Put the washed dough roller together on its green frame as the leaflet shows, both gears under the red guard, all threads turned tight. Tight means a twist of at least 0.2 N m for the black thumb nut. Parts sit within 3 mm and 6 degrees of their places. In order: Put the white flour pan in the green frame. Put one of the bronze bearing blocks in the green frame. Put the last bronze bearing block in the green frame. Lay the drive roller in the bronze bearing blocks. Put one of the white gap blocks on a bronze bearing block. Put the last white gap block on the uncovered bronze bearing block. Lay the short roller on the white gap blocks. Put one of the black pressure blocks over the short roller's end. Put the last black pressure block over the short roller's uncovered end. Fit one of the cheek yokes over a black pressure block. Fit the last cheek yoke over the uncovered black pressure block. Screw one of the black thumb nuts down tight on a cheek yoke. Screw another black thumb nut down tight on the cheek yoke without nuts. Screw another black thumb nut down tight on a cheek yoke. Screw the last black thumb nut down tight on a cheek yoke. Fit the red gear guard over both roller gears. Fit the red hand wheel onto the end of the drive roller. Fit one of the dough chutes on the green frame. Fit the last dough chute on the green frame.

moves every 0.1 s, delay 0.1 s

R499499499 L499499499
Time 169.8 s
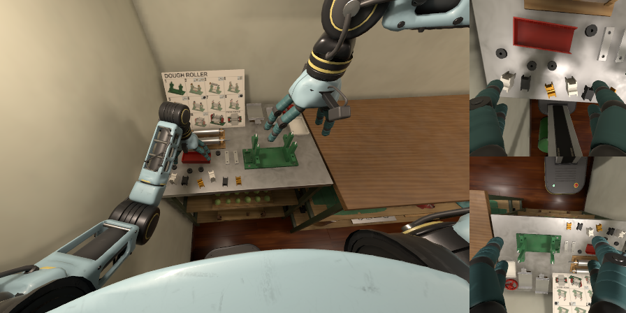C557 R537569316500600500401500487112t519434631i519566631m481566631r481434631e599502271 L456634340500600500599500514112t519566631i519434631m481434631r481566631e438605270 E492556

B500497502
B501490509
L501500499 B502480518
B503469527
R505501500 B503460535
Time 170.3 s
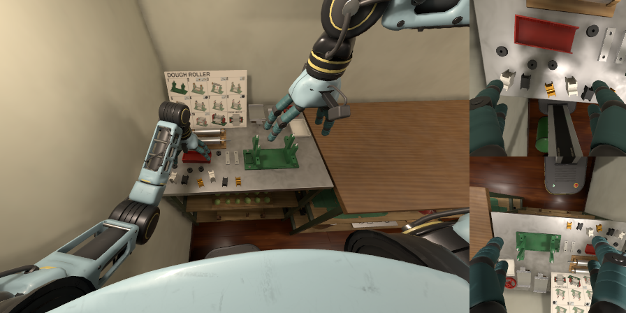C556 R537568316500600500401500487112t519434631i519566631m481566631r481434631e600502272 L457634340500600500599500514112t519566631i519434631m481434631r481566631e439605271 E492556

B504453542
B506447548
B507442552
B507440554
B507439554
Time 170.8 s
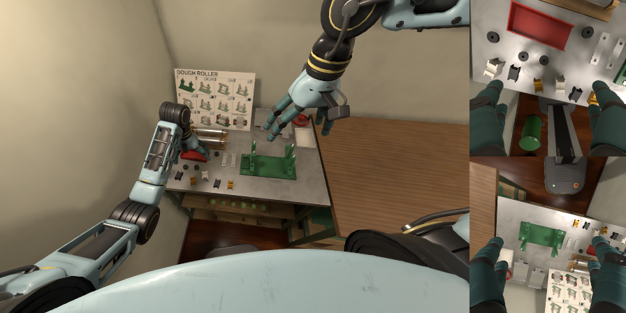C556 R537569316500600500401500487112t519434631i519566631m481566631r481434631e599502272 L457634340500600500599500514112t519566631i519434631m481434631r481566631e438605271 E492556

L500499499 B507440553
B506443551
B505448546
B504455540
R497499498 B504463534
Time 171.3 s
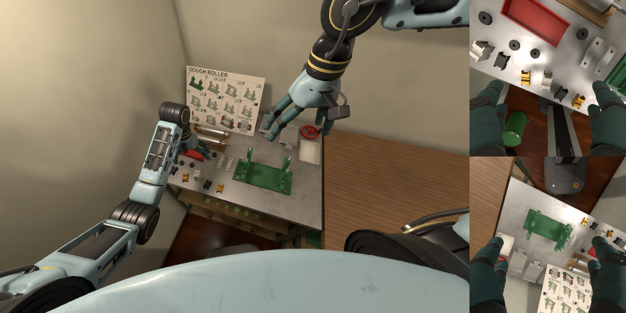C557 R537569316500600500401500487112t519434631i519566631m481566631r481434631e598502272 L456634340500600500599500514112t519566631i519434631m481434631r481566631e437605270 E492556

B503472526
B501481517
hold
hold
hold
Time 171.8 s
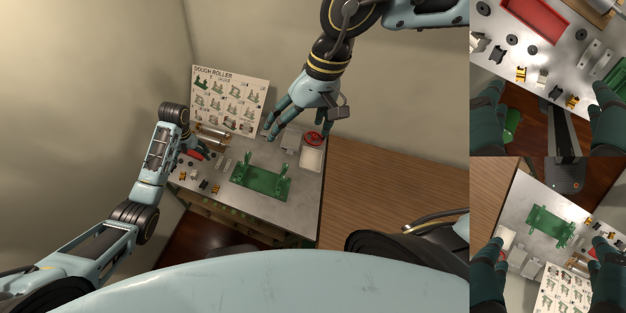C557 R537569316500600500401500487112t519434631i519566631m481566631r481434631e597502271 L456634339500600500599500514112t519566631i519434631m481434631r481566631e436605269 E492556

hold
hold
hold
hold
hold
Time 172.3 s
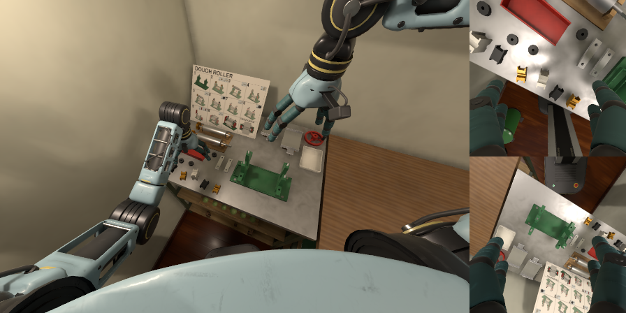C557 R537569316500600500401500487112t519434631i519566631m481566631r481434631e599502271 L456634340500600500599500514112t519566631i519434631m481434631r481566631e438605270 E492556

hold
hold
hold
hold
hold
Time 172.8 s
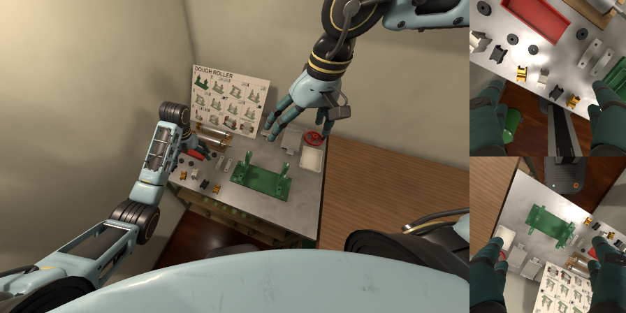C556 R537569316500600500401500487112t519434631i519566631m481566631r481434631e599502271 L457634340500600500599500514112t519566631i519434631m481434631r481566631e438605270 E492556

R502499499
R508497502501500500500
R517493506503500501500e510503490
R529490510504501501500e516505483
R542487512506501502500e522510476
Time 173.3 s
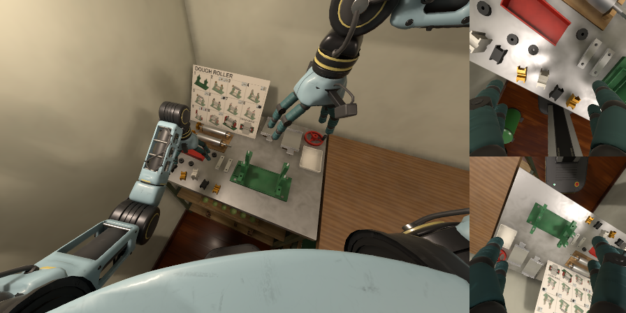C557 R541568317499600501401499487112t519434631i519566631m481566631r481434631e601503270 L457634340500600500599500514112t519566631i519434631m481434631r481566631e438605270 E492556

R553487513506500503500e527515471
R561489511506498504500e532523467
R564493509506496505500e534531466
R564501505505493506500e534540468
R558510502505488507500e533548473
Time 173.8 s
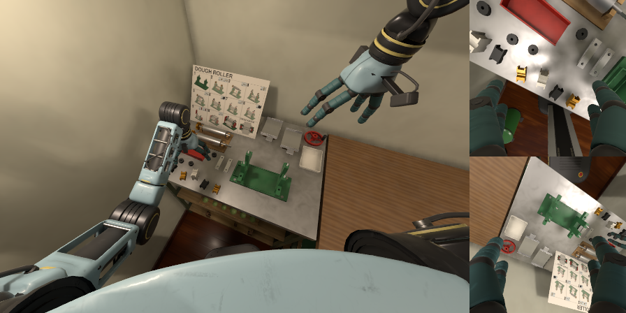C556 R562564323492599509401494485112t519434631i519566631m481566631r481434631e612511258 L456634340500600500599500514112t519566631i519434631m481434631r481566631e438605270 E492556

R548519500504483508500e530556482
R533528500503477508500e525560493
R516534501502471508500e518563507
R498538504502464506500e512562519
R482538507503458504500e505558532
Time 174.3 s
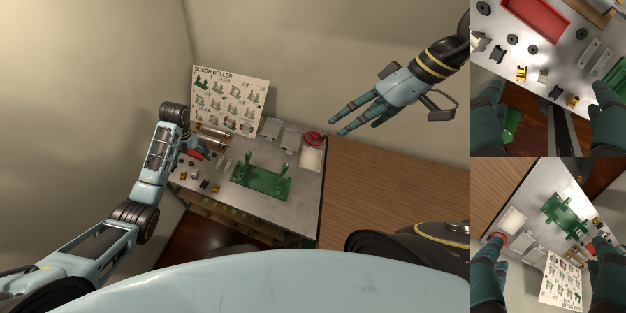C556 R577573324476597510411483458112t519434631i519566631m481566631r481434631e623533251 L456634340500600500599500514112t519566631i519434631m481434631r481566631e437605270 E492556

R469534509504454501500e497553543
R460529511505452497500e490548552
R456522511506452494500e484534554
R456516510507452491500e481515552
R459509509507455488500e479499549
